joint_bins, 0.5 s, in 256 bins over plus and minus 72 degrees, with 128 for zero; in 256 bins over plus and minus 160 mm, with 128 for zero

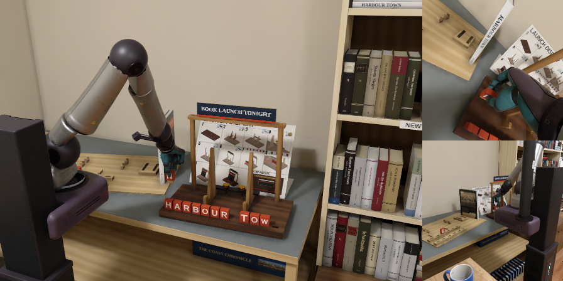R joints 73 41 47 124 38 -2 -86, 450 -149 143, 1 0 -100, 99 12 1, 11, tips 15 33 124, 23 59 126, 7 59 125, -10 42 56, -22 41 51. Torso joints 796. Base. Camera -788 -826 802, 86 35 -36, 38 -93 -1

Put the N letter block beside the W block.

133 124 108 104 121 163 126 0 128 128 128 128 128 128 128 128 128 128 128 128 128 128 128 128 128 128 128
